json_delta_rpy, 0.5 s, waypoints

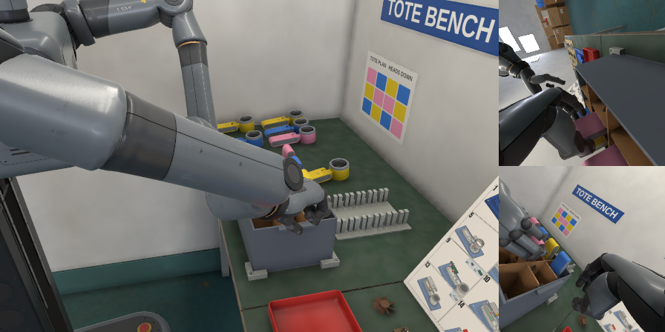R 489 -330 964, 33 11 -94, 89 29 35, 18, tips 17 29 123, 25 64 124, 6 64 124, -13 41 66. L 507 -162 941, 91 -13 -40, 16 99 3, 45, tips 17 -16 124, 26 -77 125, 6 -77 124, -13 -41 63. Base. Camera 205 -813 1403, 29 81 -50, 94 -34 -1

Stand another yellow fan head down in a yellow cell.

{"right": {"position": {"x": 0.0, "y": 0.1, "z": 0.1}, "thumb": {"thumb_x": 0.0, "thumb_y": 0.1, "thumb_z": 0.0}, "index": {"index_x": -0.3, "index_y": 0.1, "index_z": 0.0}, "middle": {"middle_x": 0.0, "middle_y": -0.2, "middle_z": 0.0}, "ring": {"ring_x": -0.1, "ring_y": 0.2, "ring_z": -0.5}}, "left": {"position": {"x": -10.4, "y": 6.8, "z": 27.6}, "rotation": {"roll": 1.1, "pitch": -1.2, "yaw": 0.5}, "grip": 0.46, "thumb": {"thumb_x": 0.0, "thumb_y": -0.3, "thumb_z": 0.0}, "index": {"index_x": -0.2, "index_y": 0.2, "index_z": 0.0}, "middle": {"middle_x": 0.0, "middle_y": 0.4, "middle_z": 0.0}, "ring": {"ring_x": -0.1, "ring_y": 0.7, "ring_z": 3.8}}, "base": {"forward": -0.1, "left": 0.0, "turn_left": 0.0}}
